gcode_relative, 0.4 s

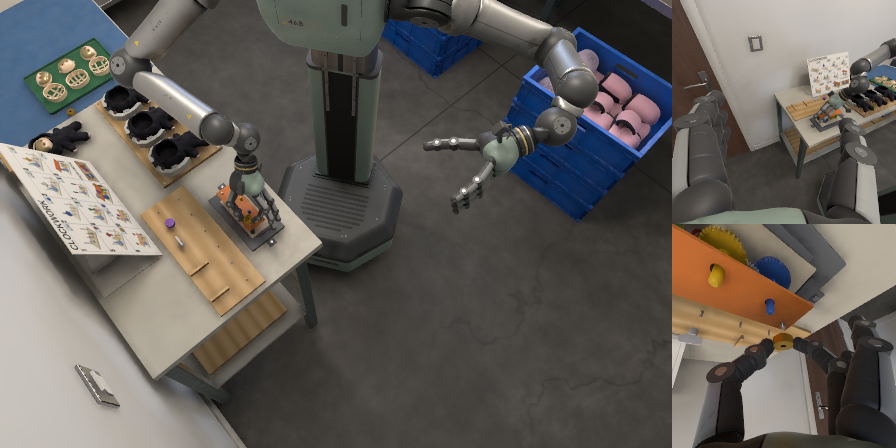R 472 -129 903, 53 6 -84, -8 100 2, 19, tips 0 -20 145, 23 78 145, 0 17 146, -23 78 145. L 438 345 1270, 52 -82 -25, -86 -51 -10, 126, tips 0 76 145, 23 -74 147, 0 -74 147, -23 -74 147. Base. Camera 1005 275 2175, -41 -12 -91, -25 97 -1

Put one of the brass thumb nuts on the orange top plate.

T1 G91 G1 X3.1 Y-0.2 Z-10.4 A-0.6 B0.4 C0.0 S4.0
